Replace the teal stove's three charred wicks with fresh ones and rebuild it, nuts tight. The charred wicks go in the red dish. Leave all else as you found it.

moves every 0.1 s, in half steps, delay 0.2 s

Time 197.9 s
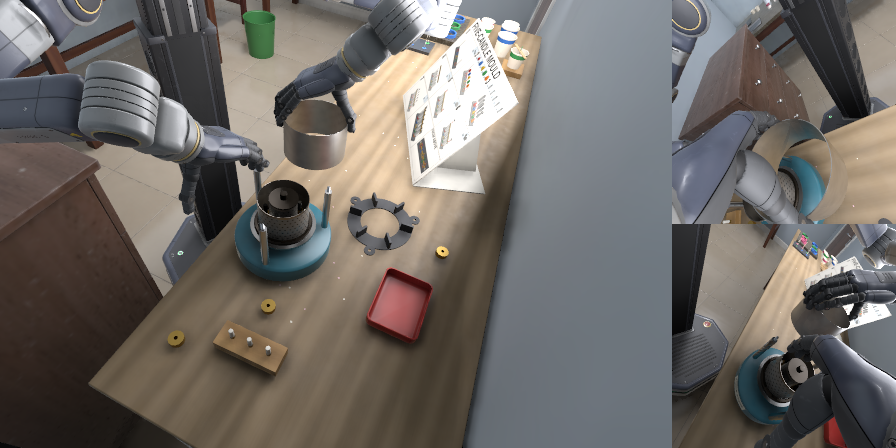C550 R467608358500600500550500587096t515480619i521613620m504614621r487615617l472612597e383576340 L504605401500600499597500476096t515522617i522385619m504388623r488392621l472396603e560570458

R558508527499464498500e589490497 L518582547500506500500
R558512527500464500500e589492504 L514586535500506500500
R553520524500466500500e587494509 L508584525502506499500
R547528522500470500500 L504576516502504499500
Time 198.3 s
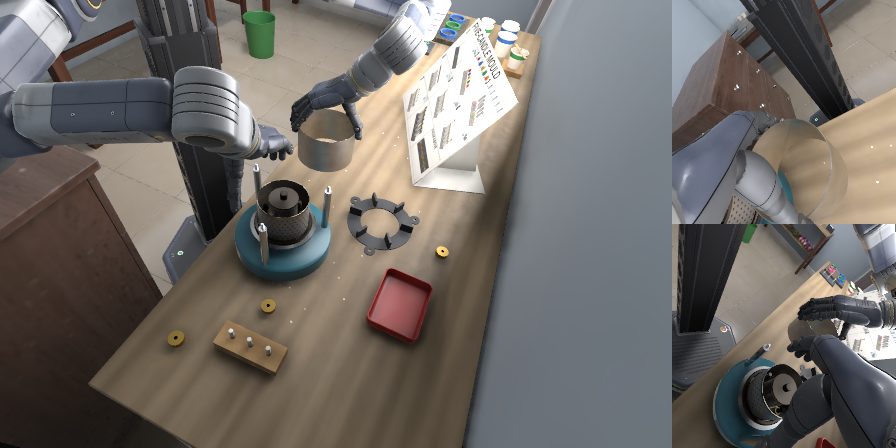C550 R479610364500600500523500597096t515480619i521614620m504614621r487615617l472612597e402574338 L510621414500600500596500471096t515522617i522385619m504388623r488392621l472396603e559579474

R529534514499478498500 L501564508500504500500
R509534507499488498500 L498552505t497492502i498516505m501513502r501505502
R499520503 L496538501
L496526501
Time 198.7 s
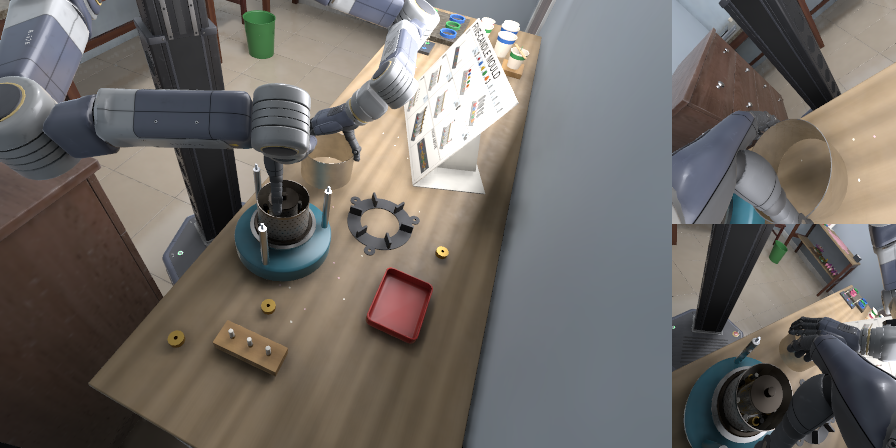C550 R490616368500600500501500600096t515479619i521614620m504614621r487615617l472612597e418574341 L512638418499600500594501467096t515522617i522386619m504388623r488392621l472396603e556587478

L498512501i498516505r501507502
hold
R498500501
hold
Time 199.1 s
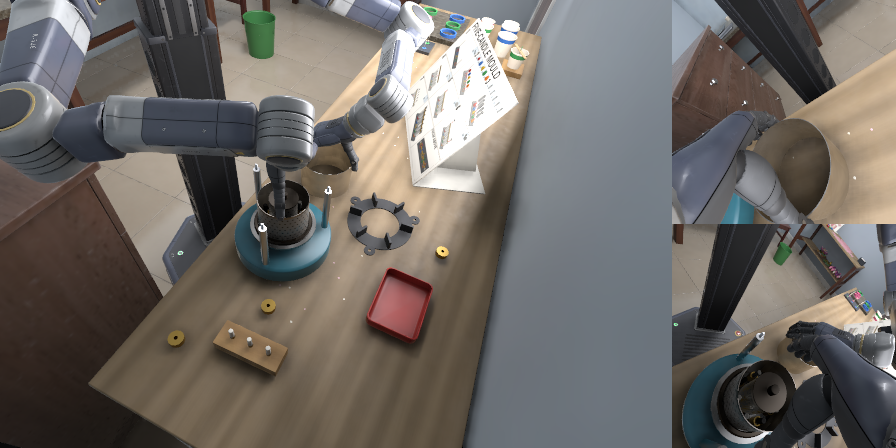C550 R490618368500600500499500600096t515479619i521614620m504614621r487615617l472612597e419575341 L511644418499600500594501467096t516522617i521386619m504388623r488393622l472396603e555590479

hold
hold
R496498500
R494498500
hold
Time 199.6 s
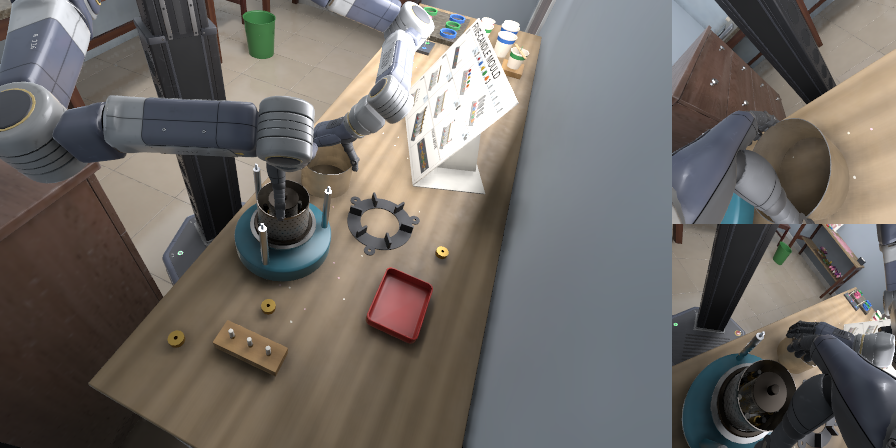C550 R490619368500600500499500600096t515480619i521614620m504614621r487615617l472612597e419575341 L511644418499600500594501467096t516522617i521386619m504388623r488393622l472396603e555590479

hold
hold
R496510501 Lt501496502i499508503m501507501r501503501
R496522500 Lt499500500i500500501m500500501r500500501
R496526500 Lt499501499i500499499m500498499r500498499l500499499
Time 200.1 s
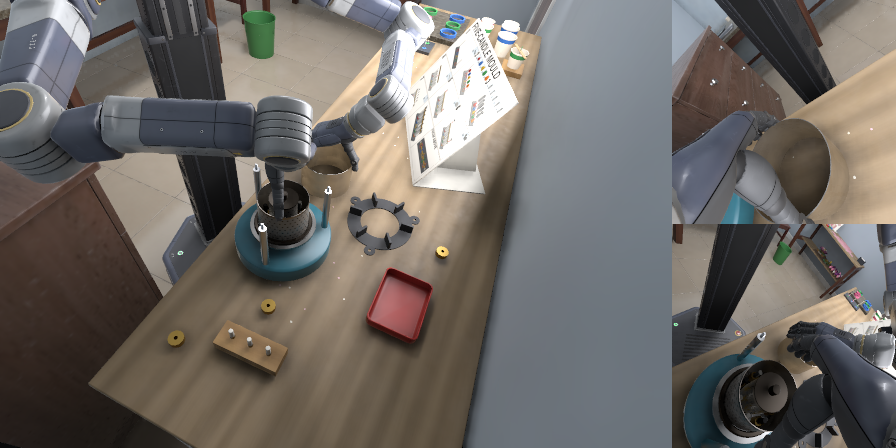C550 R490618368500600500499500600096t515479619i521614620m504614621r487615617l472612597e418576341 L511644418499600500594501467096t516522617i521386619m504388623r488393622l472396603e555590478

R496526501 Lt500502498i500499498m500498498r500497498l500497498
R496524501 Lt500504498i500498498m500497497r500497497l500496497
R496518501 Lt497507496i500493495m500490492r500491494l500491494
L498486501t496510491i500491493m500488490r500488491l498483486
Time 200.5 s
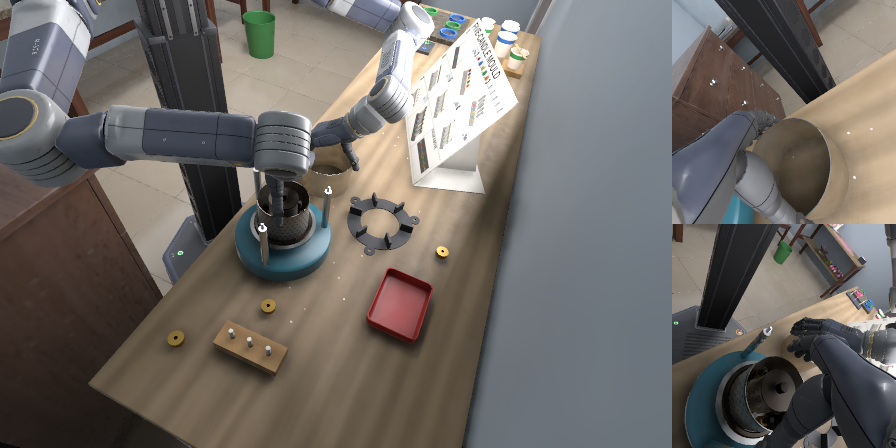C550 R489624368500600500499500600096t515479619i521614620m504614621r487615617l472612597e418579342 L511644418499600500594501467096t517524616i521383618m504386622r488390621l472397603e555590479

R498502501 L498472501t498506494i500494495r500491493l498485487
L498460501t500501499r500491493
L498458501t501498502m500499500l500496496
L498472501
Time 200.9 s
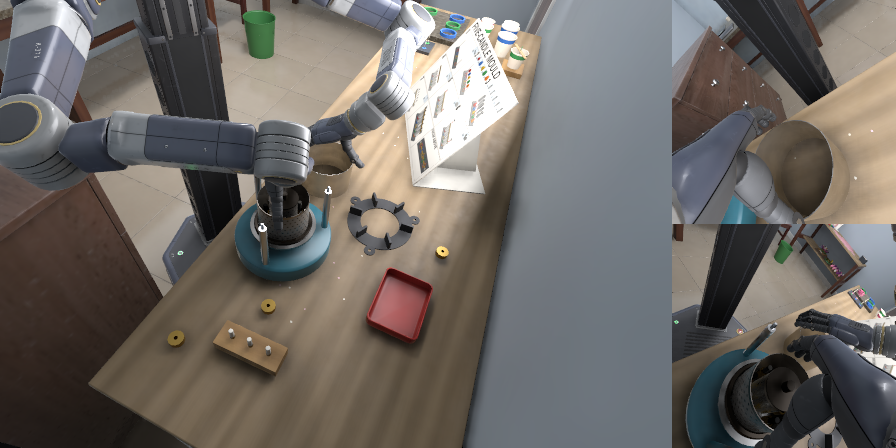C550 R489626368500600500499500600096t515479619i521614620m504614621r487615617l472612597e417580342 L511642418499600500594501467096t514535608i521375611m504374612r488379612l471382591e555589478

Lm500501500
hold
hold
hold
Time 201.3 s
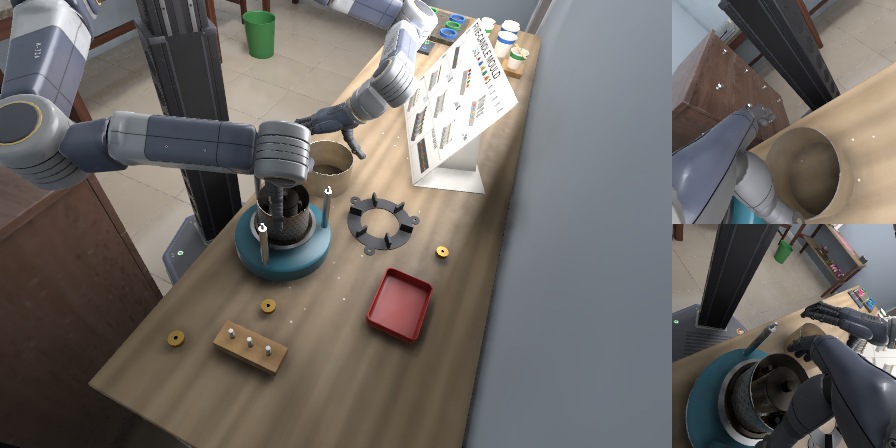C550 R489627368500600500499500600096t515479619i521614620m504614621r487615617l472612597e418580342 L511636418499600500594501467096t515533610i521374611m504374612r488373608l470378587e556587478

hold
L496500500e502494495
hold
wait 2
Li500501501
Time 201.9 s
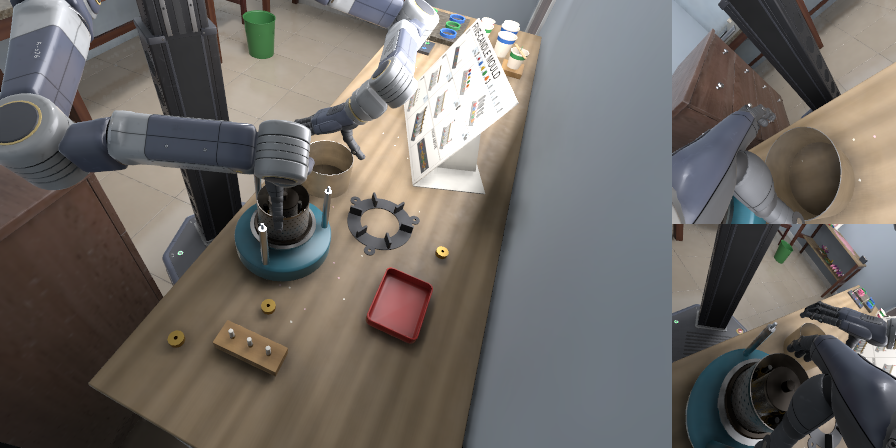C550 R489626368500600500499500600096t515479619i521614620m504614621r487615617l472612597e418580342 L511636418499600500594501467096t515533610i521374611m504374611r488373608l470378587e556587478

Lt500496504i501505505m501503503r500509504l500501502
Lt502490508i502512510m501509508r499545507l501522515
Lt502484510i502513509m502515511r501577484l505558515
Lt502484508i501515508m502516510r502568459l508576485
Lr503536455l506554457
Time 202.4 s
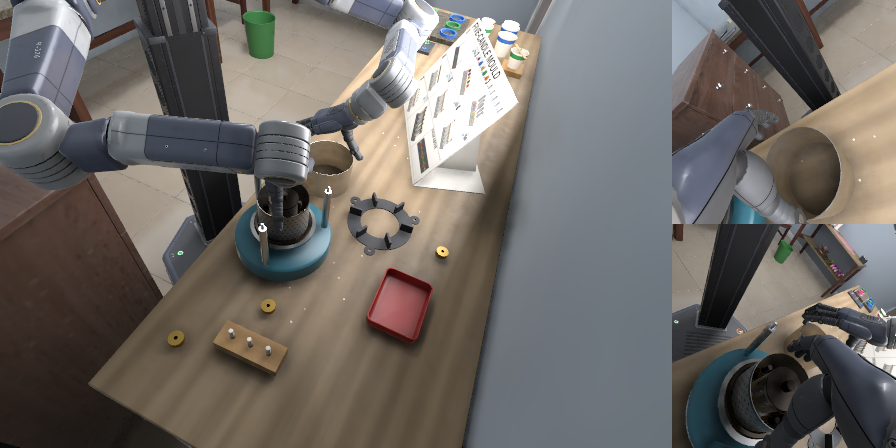C550 R489626368500600500499500600096t515479619i521614620m504614621r487615617l472612597e418580342 L511636418499600500594501467096t516526616i523381618m505380617r487406616l471393600e556587478

Lt500495502r501509475l503521463
Lr501501494l500502482
Lr500500498l501500495
Rt500506503i500493504m500495503r500495503l500496503 Lr500500498
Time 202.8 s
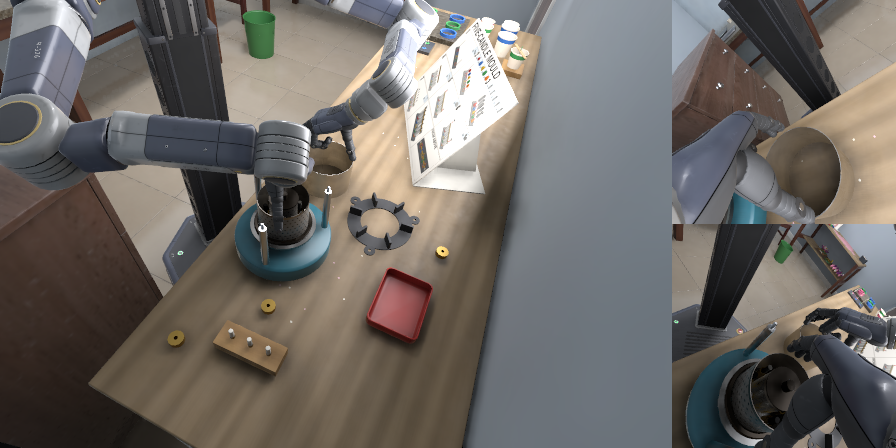C550 R489626368500600500499500600096t515479619i521614620m504614621r487615617l472612597e418580342 L511636418499600500594501467096t517512623i523393624m506393625r490460569l478461564e556587478

Ll501500498
Rt500506503i500492504m500495503r500495503l500496503 Lr500500498l500500499
Rt500504502i500493502m500495502r500495502l500494504 Lr500500499
Rt500503502m500495502r500495502l500494504
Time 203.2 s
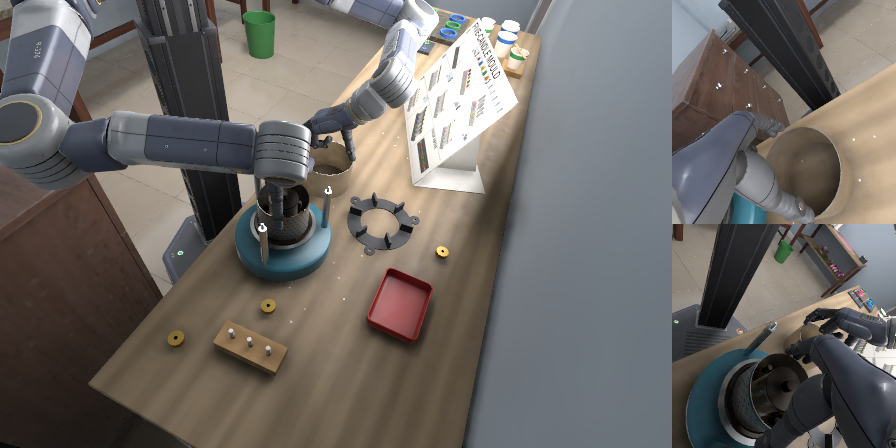C550 R489626368500600500499500600096t515484621i521608623m504610623r487611620l472608599e418580342 L511636418499600500594501467096t517512623i523394624m507393625r490460567l479461560e556587478

Rt500504502i500502499m500495501r500495501
Rt500505501i500504499m500495500r500494500l501497502
Rt500503501m500496500r500495500l501496502
Rt500502501m499500500l500498501
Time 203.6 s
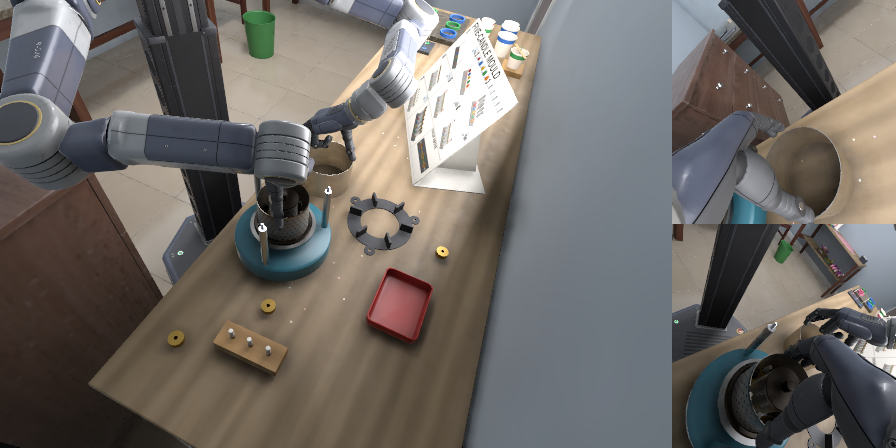C550 R489626368500600500499500600096t515489623i521605624m504604625r488604622l472602604e418580342 L511636418499600500594501467096t517512623i523394624m507393625r490460566l479461560e556587478

Rt500515503i500495501m500497500
Rt501528504i500488503m500493501
Rt501536502i500484503m500489500
Rm500488501
Rt500534500i499484504m501486500r500498500l500499501
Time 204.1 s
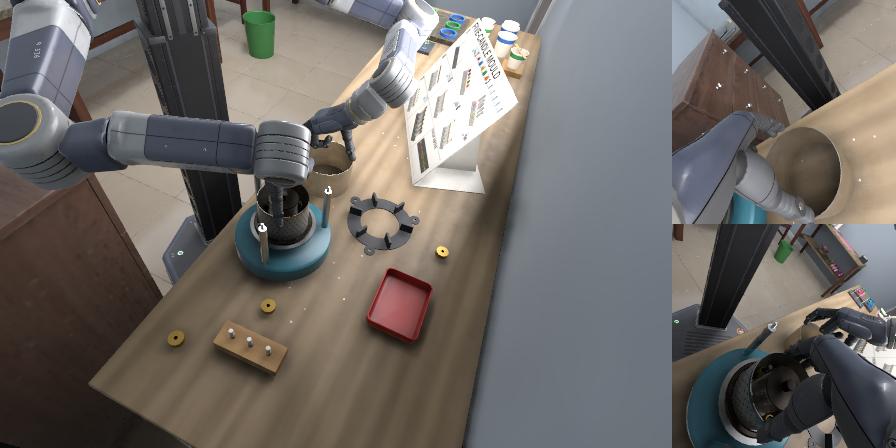C550 R489626368500600500499500600095t515494625i521604624m504603625r488600622l472600605e417580342 L511636418499600500594501467096t517512623i523394624m507393625r490460566l479461560e556587478

Rm501485500
Ri499482504r500495501
hold
R499492503 Lt498489502i500508501m500509500
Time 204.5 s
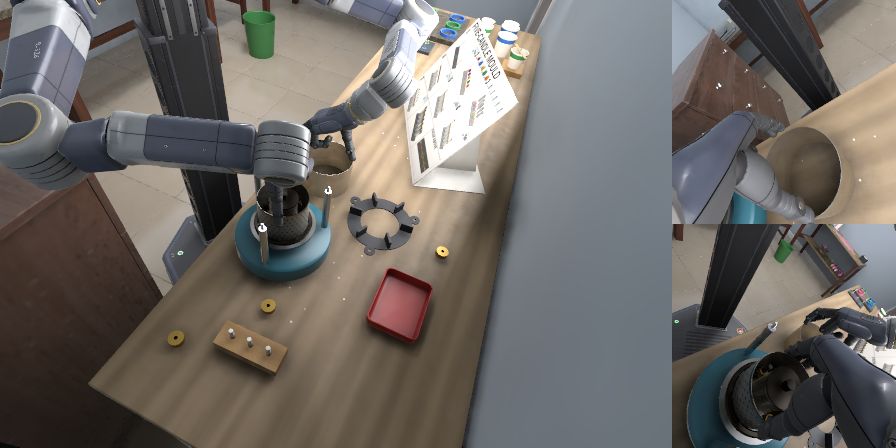C550 R489626368500600500499500600093t515496625i521605624m504603625r488600621l472598606e417580342 L511636418499600500594501467096t517512623i523394624m507393625r490460566l479461560e556587478

R499478503e505484496 Lt498485502i500512501m500512500
R499458503e504474494 L498486501500498500500t499487501i500514500m500512500
R496438501500500500500e506468493 L496464501500494500500t500492500i501505500m500505500
R496424501e509466494 L494442496499486498500t500497500i501504500m500505500
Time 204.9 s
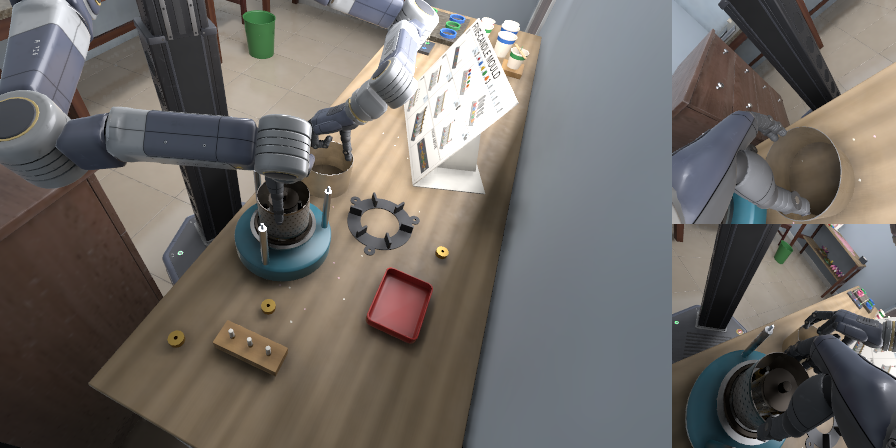C550 R489623368500600500499500600093t515495624i521604625m504603625r487599622l472597606e418578342 L511636418499600500594501467081t515501625i523405625m506403625r490460566l479461560e556587478

R496418501e507464495 L490424487499478498500t500504500i500503500m500503500
R495420498500502500500e505464496 L485420472500472500500t500496501i499508501m500507500r500500498l500500498
R487432490500508500500e495464493 L477426453500468500500t500499500i500502500m500501500r500500499l501500500
R475448475500514500500 L471440438500464500500t500489500i500504500m500504500r500500498l501500499
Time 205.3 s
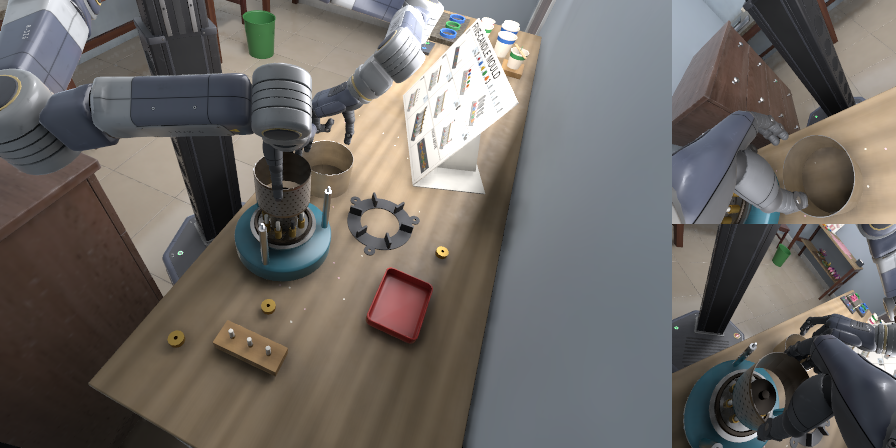C550 R489607368500600500499500600093t515495624i521604625m504603625r487599622l472597606e419571340 L510622416500600500598500479072t515498625i524411625m506410625r490460566l478461560e558582478

R455460457500520500500 L466456430500464500500t500503499i500497500m500499500r500500501l500500501
R441472442500526500500 L464474424500464500500t500503499l500500501e504478445
R431484433500532500500t499533501i499483504m501485501r501497500 L463486422500464500500m500498500e501478444
R428498432500534500500e411504496 L462494420498464501500
